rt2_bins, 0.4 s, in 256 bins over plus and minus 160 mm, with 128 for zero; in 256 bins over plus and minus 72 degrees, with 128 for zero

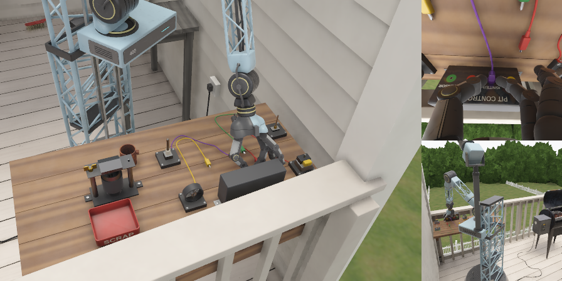R 739 -164 934, 36 -26 -90, 60 80 1, 17, tips 0 -22 175, 30 96 175, 0 19 176, -30 98 174. Camera 1029 -1055 1937, -32 64 -70, 86 51 7

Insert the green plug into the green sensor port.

0 92 165 143 127 129 141 217 128 127 129 128 143 120 128 130 130 128 146 117
